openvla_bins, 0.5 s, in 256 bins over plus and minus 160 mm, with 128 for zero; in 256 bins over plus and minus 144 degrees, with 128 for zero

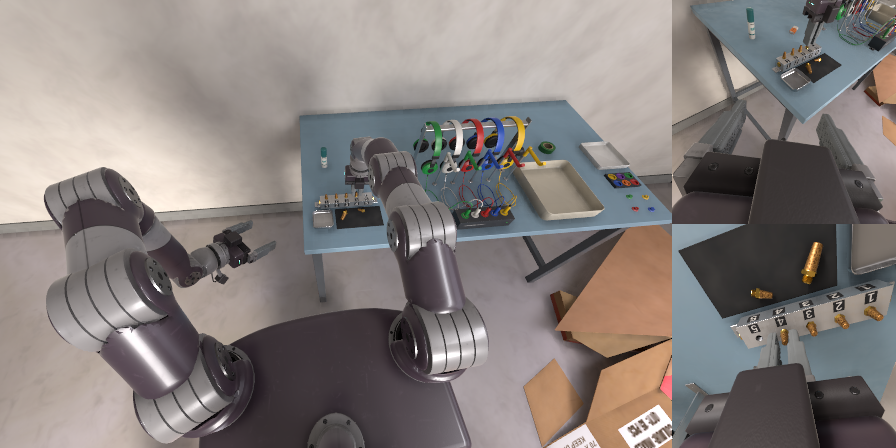R 77 -122 998, -1 46 89, -100 0 -1, 14. L -226 34 794, 58 -33 74, 75 57 -33, 94. Camera 837, 0 -54 -84

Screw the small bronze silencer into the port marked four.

127 128 128 127 150 171 0 128 128 128 128 128 128 255
